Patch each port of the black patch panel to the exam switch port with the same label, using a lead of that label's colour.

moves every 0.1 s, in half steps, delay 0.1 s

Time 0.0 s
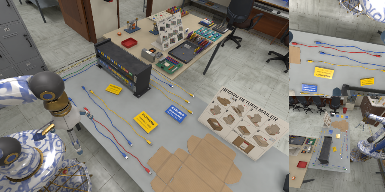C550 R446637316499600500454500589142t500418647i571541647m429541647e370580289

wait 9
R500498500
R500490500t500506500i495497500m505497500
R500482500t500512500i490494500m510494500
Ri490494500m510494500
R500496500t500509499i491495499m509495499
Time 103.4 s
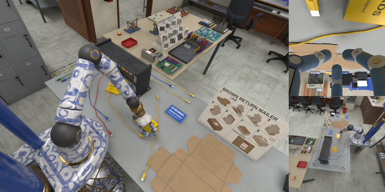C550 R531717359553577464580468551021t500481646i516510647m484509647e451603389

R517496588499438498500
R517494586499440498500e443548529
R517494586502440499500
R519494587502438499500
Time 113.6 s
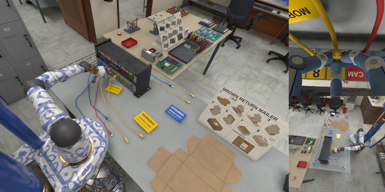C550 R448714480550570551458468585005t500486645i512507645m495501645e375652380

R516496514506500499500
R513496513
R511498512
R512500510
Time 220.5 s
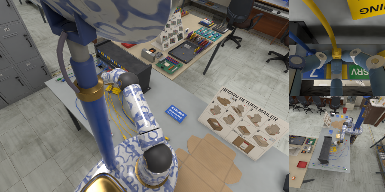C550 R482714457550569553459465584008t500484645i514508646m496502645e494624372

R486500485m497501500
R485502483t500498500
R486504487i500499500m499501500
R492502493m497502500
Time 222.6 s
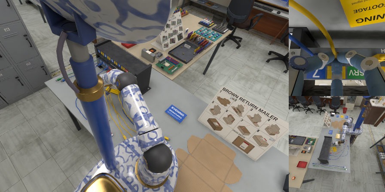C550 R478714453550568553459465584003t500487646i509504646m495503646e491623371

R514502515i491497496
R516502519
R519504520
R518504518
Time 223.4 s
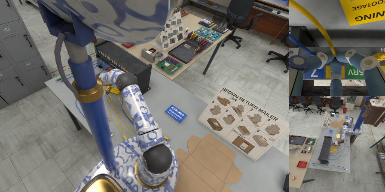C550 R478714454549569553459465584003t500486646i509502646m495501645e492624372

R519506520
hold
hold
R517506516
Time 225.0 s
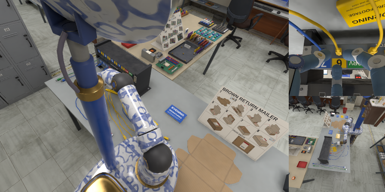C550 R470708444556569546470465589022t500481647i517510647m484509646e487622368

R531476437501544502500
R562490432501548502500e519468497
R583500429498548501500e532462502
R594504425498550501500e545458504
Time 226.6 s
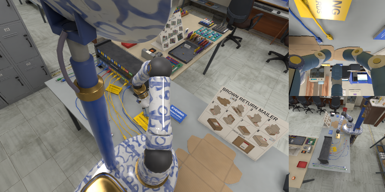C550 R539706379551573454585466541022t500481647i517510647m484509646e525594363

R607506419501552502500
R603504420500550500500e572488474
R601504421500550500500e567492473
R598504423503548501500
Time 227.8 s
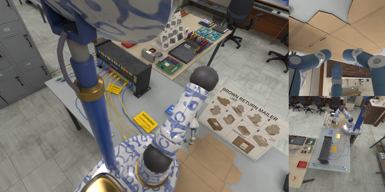C550 R584708342502575434588467466022t500481647i517510647m484509646e562590348

hold
B500501500
B499503500
B498505500
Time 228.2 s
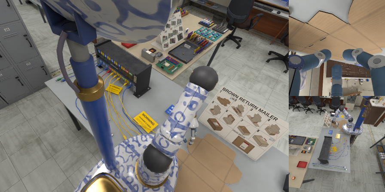C550 R583708342503575434588467467022t500481647i517510647m484509646e562590349

B497507500
B496508500
B496510500
B495513500
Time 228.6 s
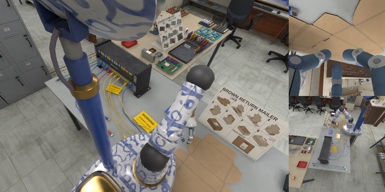C550 R580708343503575434588467467022t500481647i517510647m484509646e559590350

B494515500
B493516501
B492517501
B492520500
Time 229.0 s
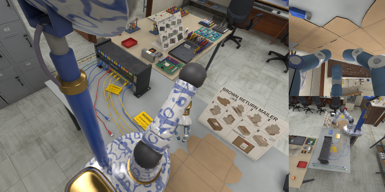C550 R573708346503575434589467467022t500481647i517510647m484509646e552590352

B491522500
B490523500
B489525500
B489527500
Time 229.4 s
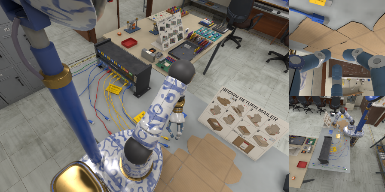C550 R564708349503575434588467467022t500481647i517510647m484509646e543590355

B488528501
B488529501
B487531500
B486533500
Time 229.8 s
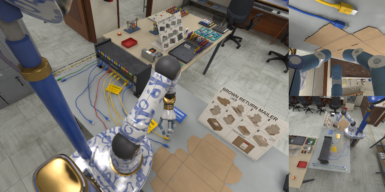C550 R551708354503575434589467467022t500481647i517510647m484509646e530590360

R498500501 B486534501
B486535501
B485537500
B484538500
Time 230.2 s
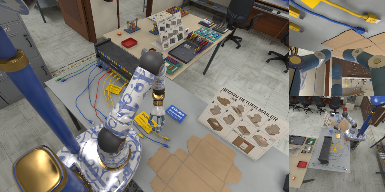C550 R535708360503575434589467467022t500481647i517510647m484509646e515590366

B483539501
B483540501
B483540501
B483541500
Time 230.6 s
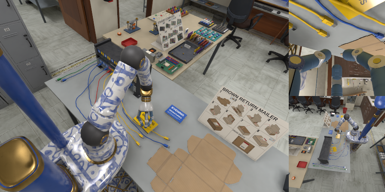C550 R517708366503575434589467467022t500481647i517510647m484509646e498590372

B482543500
B482544501
B481544501
B481545500
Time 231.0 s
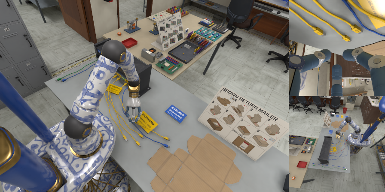C550 R498708373503575434589467467022t500481647i517510647m484509646e479590379

B481545500
B481546501
B480547501
B480547501
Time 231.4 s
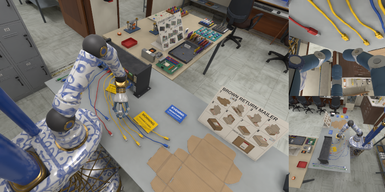C550 R478708381503575434589467468022t500481647i517510647m484509646e459590387

B481546501
B481547501
B480547500
B480547500
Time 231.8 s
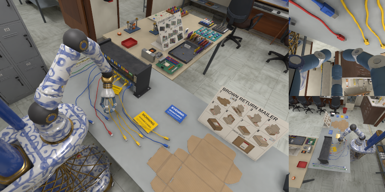C550 R457708389504575434589467468022t500481647i517510647m484509646e437590394

B480547501
B480547501
B480547501
B481546500
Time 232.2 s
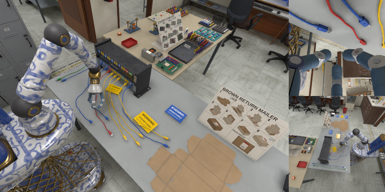C550 R436708396504575434589467468022t500481647i517510647m484509646e416590402

B482545500
B482544501
B481544501
B481544501
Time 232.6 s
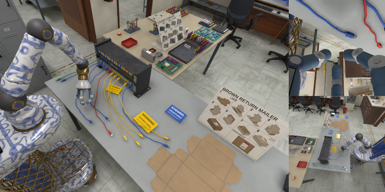C550 R416708403504575434589467468022t500481647i517510647m484509646e396590409

B482543500
B483542500
B483541501
B483540501
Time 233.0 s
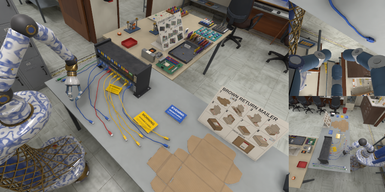C550 R396708410504575434589467468022t500481647i517510647m484509646e377590416

B483539501
B484538500
B485537500
B485536500
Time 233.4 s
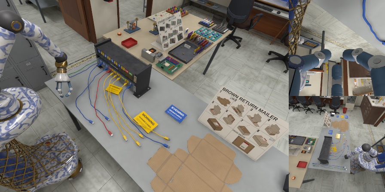C550 R379708416504575434589467468022t500481647i517510647m484509646e359590422

B486534501
B486533501
B487532500
B487530500
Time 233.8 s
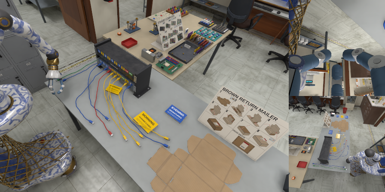C550 R363708422504575434589467469022t500481647i517510647m484509646e343590428

B488528501
B489526501
B489525500
B490524500
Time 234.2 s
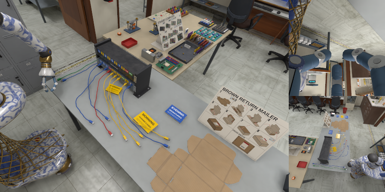C550 R351708426504575434589467469022t500481647i517510647m484509646e330590432

B491522500
B492520500
B492519500
B493517501
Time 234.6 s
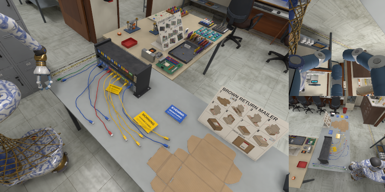C550 R341708430504575434589467469022t500481647i517510647m484509646e320590436

B494514501
B495512500
B495511500
B496510500
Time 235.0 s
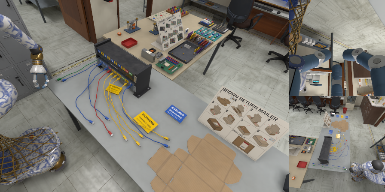C550 R335708432504575434589467469022t500481647i517510647m484509646e313590438

B497507500
B498505500
B499503500
hold
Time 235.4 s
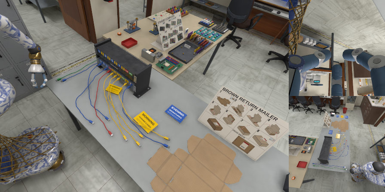C550 R332708433504575434589467469022t500481647i517510647m484509646e310590439

B502506500
B507517500
B512530500
B516540501
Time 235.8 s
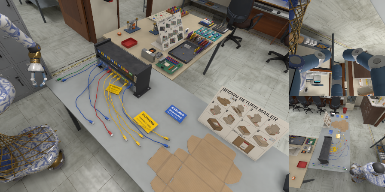C550 R330708437504575434589467469022t500481647i517510647m484509646e308590442

B519548501
B522554500
B523558500
B523558501
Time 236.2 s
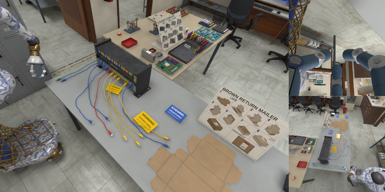C550 R319708458504575434589467469022t500481647i517510647m484509646e298590462

B522555501
B521551500
B518544500
B513534501
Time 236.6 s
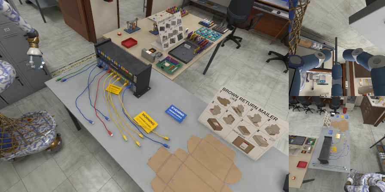C550 R308708482505575434589467469022t500481647i517510647m484509646e287590485

B509523501
B504510500
hold
hold
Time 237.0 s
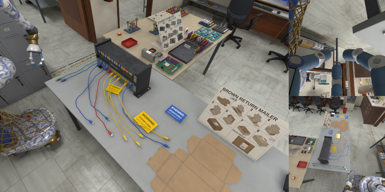C550 R303708490505575434589467469022t500481647i517510647m484509646e281590496

hold
hold
hold
hold
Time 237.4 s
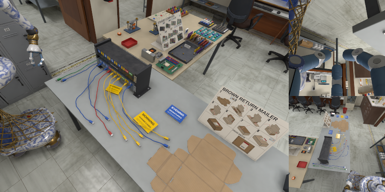C550 R304708489505575434589467469022t500481647i517510647m484509646e282590495

E495499
E476494
E445486
E411477
E383470
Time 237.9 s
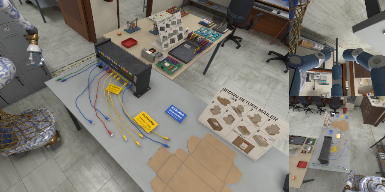C550 R304708489505575434589467469022t500481647i517510647m484509646e282590495

E367466
E365466
E376469
E402475
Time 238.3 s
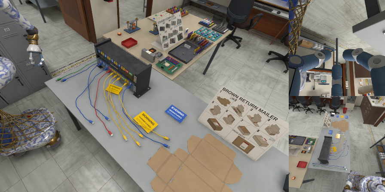C550 R304708489505575434589467469022t500481647i517510647m484509646e282590495

E437484
hold
hold
hold
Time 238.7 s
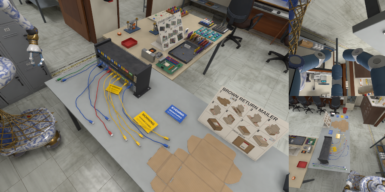C550 R304708489505575434589467469022t500481647i517510647m484509646e282590495

hold
hold
hold
R515500496500506500500
R533502493500512500500
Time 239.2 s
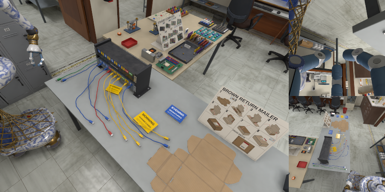C550 R304708489504575434589467469022t500481647i517510647m484509646e282590495

R565504487500522500500e556518480
R594506482502532500500e584530462
R615508475502538500500e603544447
R625508472502542498500e606558439
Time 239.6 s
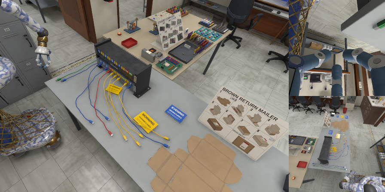C550 R320709486491575435582468452022t500481647i517510647m484509646e293594491

R629510473500542498500e603570432
R623512474500542498500e593582435
R611518476502540498500e580590439
R594526478502538498500e561594455
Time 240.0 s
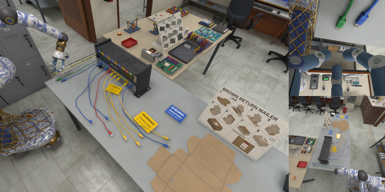C550 R346712481471576441562468428022t500481647i517510647m484509646e315610477

R565536483500532498500e542588474
R538546491500526498500e529576482
R514540500500516498500e516550490
R504528501500510498500e509530491
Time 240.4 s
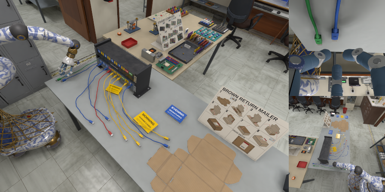C550 R358720478459576450543468416022t500481647i517510647m484509646e326629470

hold
hold
hold
hold
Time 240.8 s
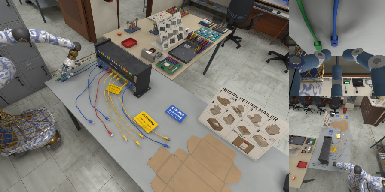C550 R358722478458576451541468414022t500481647i517510647m484509646e327633469

R493508495
R487516490500502500500
R484522487
R482528487500502498500
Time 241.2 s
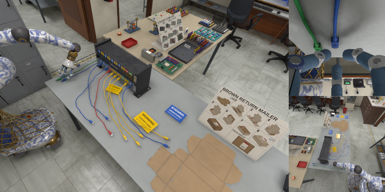C550 R357725477458577452540468414022t500481647i517510647m484509646e327632468

R485530490
R495526495
R500520500
R500512500
